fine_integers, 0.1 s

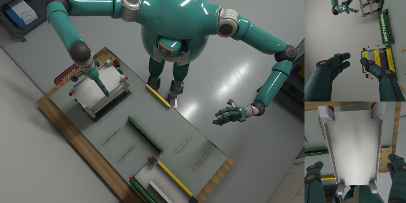R 415 -320 229, 1 0 -100, -62 -78 0, 126, tips 0 -85 139, 12 84 141, -12 84 141. L 483 257 197, 44 -86 24, 34 -9 -94, 24, tips 0 21 146, 12 -20 147, -12 -20 147. Base. Camera 773 -6 1092, -34 -5 -94, -17 98 1
41497,-31971,22864,-29660,10315,-143,12610,0,-8502,13940,1151,8382,14093,-1152,8386,14072,48278,25734,19692,-1734,16416,-19628,2374,0,2091,14561,1152,-1965,14680,-1151,-2021,14709,0,0,0

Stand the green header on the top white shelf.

42032,-31164,24215,-29855,9443,-381,12610,0,-7552,14490,1152,7282,14643,-1151,7386,14622,48268,25741,19726,-1728,16414,-19626,2379,0,2133,14560,1151,-1949,14706,-1152,-1980,14716,1,1,0
